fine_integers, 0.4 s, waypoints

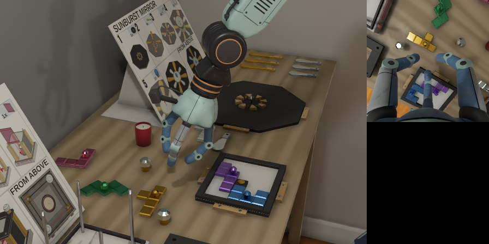R 513 90 102, 35 7 -94, -27 -95 -17, 40, tips 0 -28 147, 24 14 147, -24 14 147. Base. Camera 484 994 671, 2 -88 -48, -100 -2 1
51337,9000,10201,-29427,4499,-5118,3997,0,-2791,14691,2429,1394,14676,-2426,1406,14653,0,0,0

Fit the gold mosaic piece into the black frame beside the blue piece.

55320,10780,7426,-30177,7799,-910,4012,0,-2800,14690,2381,1426,14683,-2428,1416,14648,-1,1,0
